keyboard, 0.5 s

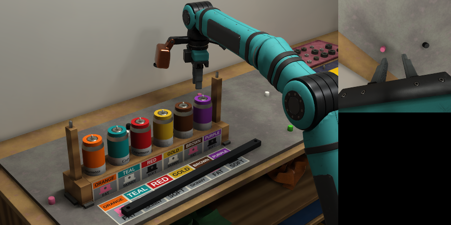R 86 655 1540, -1 100 -1, 16 -1 -99, 36. Base. Camera 738, 0 44 90, 100 1 0

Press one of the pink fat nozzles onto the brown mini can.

> d6 f8 w20
